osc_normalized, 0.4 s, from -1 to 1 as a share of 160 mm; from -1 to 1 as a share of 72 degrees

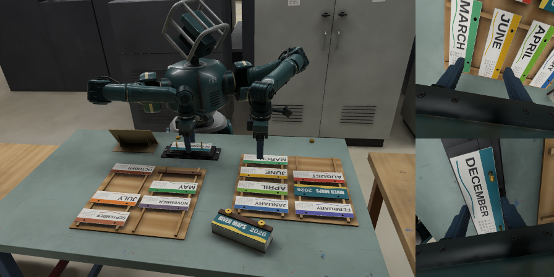R 340 -73 40, 1 0 -100, 94 -33 1, 55. L 522 155 97, 1 -1 -100, 95 -32 1, 70. Base. Camera 1411 -114 696, -86 9 -51, 14 99 -7

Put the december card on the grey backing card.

[0.000, -0.001, -0.056, 0.000, 0.000, 0.000, 0.11, 0.000, 0.000, 0.000, 0.000, 0.000, 0.000, -0.27, 0.000, 0.000, 0.000]
